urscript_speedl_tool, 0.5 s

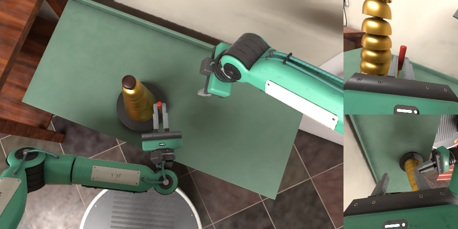R 91 781 203, -25 97 5, -22 -1 -98, 60. L -28 911 152, -7 0 100, 100 0 7, 13. Base. Camera 1081, 1 99 14, 100 -1 0

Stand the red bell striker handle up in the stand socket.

speedl(in_tool([0.000, 0.000, 0.000, 0.00, 0.00, 0.00]), a=5) # right
rq_move(115) # right
speedl(in_tool([-0.048, 0.000, -0.003, 0.00, 0.01, 0.00]), a=5) # left
rq_move(255) # left
set_base([0.000, 0.000, 0.000])
